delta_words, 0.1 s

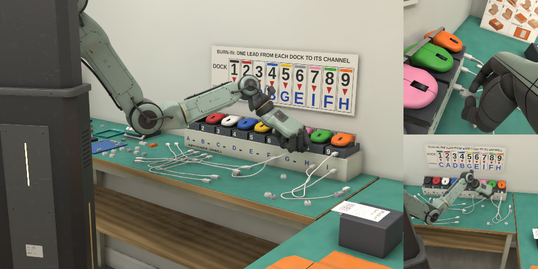R 302 468 1641, 24 94 25, 72 0 -70, 1, tips 22 42 128, 24 70 131, 8 54 75, -14 51 67. Base. Camera 552, 0 24 97, 100 0 0

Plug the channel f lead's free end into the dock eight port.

R right 28 near 22 tipnear 1 cw 1 tipright 1 close 1t503520489i504481488m500500500r500500501 B500500500
